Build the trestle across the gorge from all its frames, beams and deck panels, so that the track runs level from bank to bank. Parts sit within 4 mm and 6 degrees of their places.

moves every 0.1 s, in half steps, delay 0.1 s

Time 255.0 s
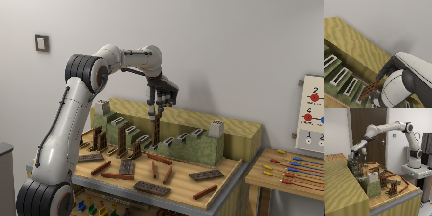C518 R501649678500600500544500590025t521534676i522597678m509564589r485560580l469560573e452576550

Rt500499500i500502500
Rt500497500i500502500
Rt500493500i500507500m500499506r500500504l501497503
R500496498t500495500m500499508r500498505l500498504
Rt500498500i500504500m500499508r501496506l501497508
Rm500500509r500498508l500499505
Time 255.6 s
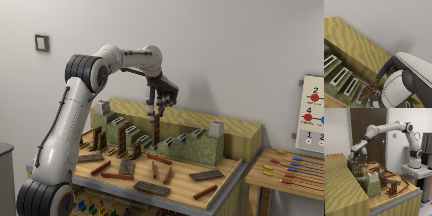C518 R501649678500600500544500590035t521528676i521605678m509563595r486559584l469557576e452576550

R502488496m500500508
R500476496m499500506r500501505l501500502
R493452495r500500503l501500502
R485436490r500500503l501500502
R463438478m500500501l500500502
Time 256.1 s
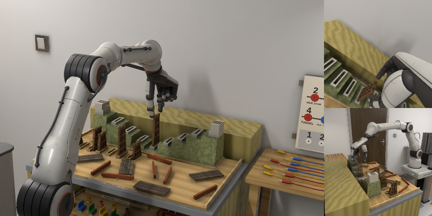C518 R501642677500600500544500590034t521528676i522605679m508562605r486557592l469556582e451576549

R439454465
R420476457l501499502
R410496452498500500500
R410518452
R416532454
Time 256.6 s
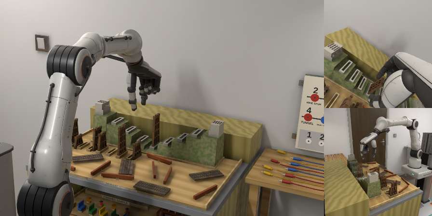C518 R481634667500600500544499590034t521528676i522605679m509562605r486557594l470555585e443568537

R433550462
R454562473
R478556487
R491538493
R500516498
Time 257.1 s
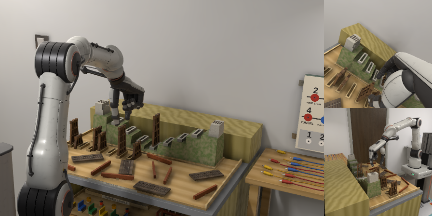C518 R468648660500600500544500590034t521528676i522605679m509562605r486557594l470555585e437564528

R500504498
R500498498500502500500
hold
hold
R502508496
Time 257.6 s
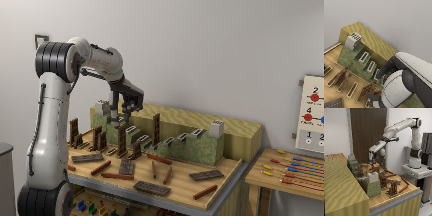C518 R468650660500600500544500590034t521528676i522605679m509562605r486557594l470555585e437564529

R502520496500498500500
R502524498
R500520498t500503500i499496499
R500514498t500505500i499494499
Ri500494500
